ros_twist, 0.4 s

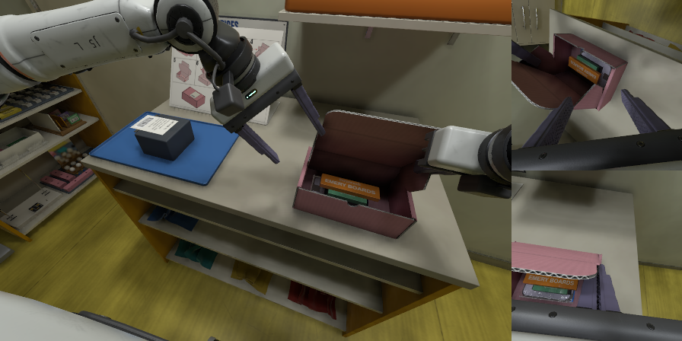R 502 -205 948, 68 -3 -73, -7 -100 -2, 2. L 477 38 973, 32 -51 -80, -33 73 -60, 90. Base. Head 16 45. Camera 148 23 1218, 68 20 -71, 28 -96 0

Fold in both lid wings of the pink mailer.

right_twist: {linear: {x: 0.000, y: 0.000, z: 0.000}, angular: {x: 0.00, y: 0.00, z: 0.00}}
right_gripper: {position: 0.000}
left_twist: {linear: {x: 0.014, y: 0.000, z: -0.023}, angular: {x: -1.13, y: 0.79, z: 0.52}}
left_gripper: {position: 0.090}
cmd_vel: {linear: {x: 0.000, y: 0.000}, angular: {z: 0.000}}
head: {pan: 0.00, tilt: 0.00}
